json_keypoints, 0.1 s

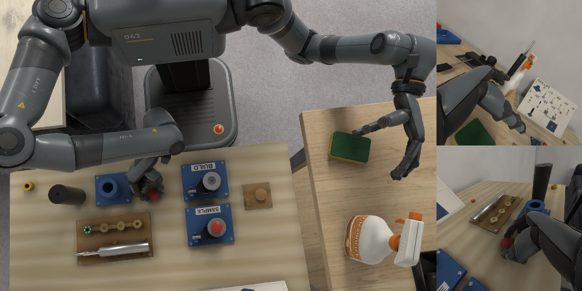R 448 -106 16, 63 22 -75, 20 -97 -11, 13, tips 16 25 123, 25 66 125, 6 44 68, -13 41 60. L 445 426 286, 53 -79 -33, -83 -56 0, 96, tips 17 13 122, 29 -106 124, 6 -107 125, -18 -107 121. Camera 539 76 1013, -20 2 -98, 12 99 0
{"right": {"points": [372.6, -132.2, 105.8, 444.4, -90.2, 17.7, 451.2, -122.5, 14.1], "thumb": [15.9, 25.1, 123.4], "index": [25.2, 65.5, 125.3], "middle": [5.6, 44.1, 67.9], "ring": [-13.3, 40.9, 59.9]}, "left": {"points": [381.6, 520.1, 325.2, 396.4, 393.7, 285.7, 492.9, 458.1, 286.1], "thumb": [16.8, 12.6, 122.0], "index": [29.1, -105.9, 123.5], "middle": [5.6, -106.9, 124.6], "ring": [-18.0, -107.0, 121.0]}}

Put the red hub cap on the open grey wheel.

{"right": {"points": [373.2, -130.1, 121.4, 445.5, -92.8, 32.6, 450.1, -112.2, 30.4], "thumb": [17.6, 33.8, 121.7], "index": [24.2, 56.9, 123.1], "middle": [5.6, 44.1, 65.9], "ring": [-13.3, 41.9, 57.8]}, "left": {"points": [381.4, 520.3, 325.2, 396.2, 393.8, 285.7, 492.7, 458.3, 286.1]}}
